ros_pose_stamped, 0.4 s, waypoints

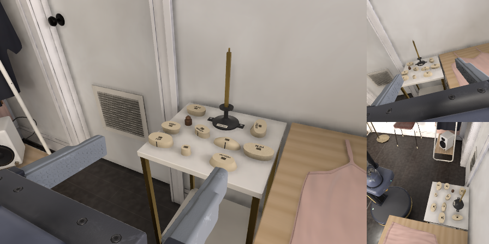R 259 -145 370, 97 18 -19, 20 -98 4, 110. Base. Camera 166 -269 507, 64 55 -54, 63 -78 -5
pose: {position: {x: 0.2593, y: -0.1452, z: 0.3698}, orientation: {x: -0.765, y: -0.089, z: -0.636, w: 0.047}}
gripper: {position: 0.1100}
base: {forward: 0.0000, left: 0.0000, turn_left: 0.000}

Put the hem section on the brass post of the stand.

pose: {position: {x: 0.2576, y: -0.1493, z: 0.3697}, orientation: {x: -0.765, y: -0.088, z: -0.636, w: 0.048}}
base: {forward: 0.0127, left: 0.0161, turn_left: -0.003}
